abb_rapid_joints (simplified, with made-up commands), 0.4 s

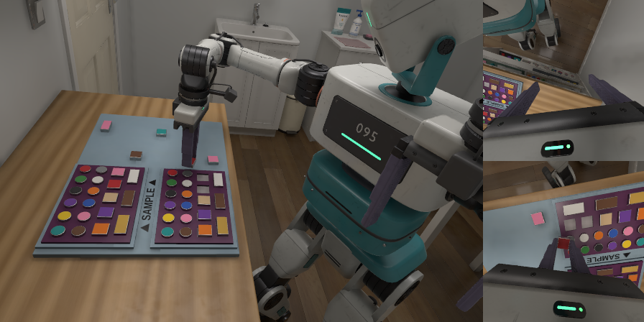R joints 86 72 -74 123 -84 101 -84, 362 -315 65, 0 -1 -100, 70 71 -1, 29. L joints 146 51 -105 112 133 -103 62, 320 220 264, 0 0 -100, 0 100 0, 128. Torso joints 303. Base. Camera 690 287 562, -53 -62 -58, -82 55 15
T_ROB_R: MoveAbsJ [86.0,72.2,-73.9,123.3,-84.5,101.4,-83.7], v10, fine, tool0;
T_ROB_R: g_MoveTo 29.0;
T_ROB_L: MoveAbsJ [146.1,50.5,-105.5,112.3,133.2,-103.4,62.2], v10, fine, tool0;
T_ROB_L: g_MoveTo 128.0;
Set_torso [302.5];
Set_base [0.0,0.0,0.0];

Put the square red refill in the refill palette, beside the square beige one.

T_ROB_R: MoveAbsJ [85.1,60.1,-74.6,125.4,-85.4,100.6,-85.6], v200, fine, tool0;
T_ROB_R: g_MoveTo 19.1;
T_ROB_L: MoveAbsJ [146.1,50.5,-105.5,112.4,133.2,-103.4,62.2], v10, fine, tool0;
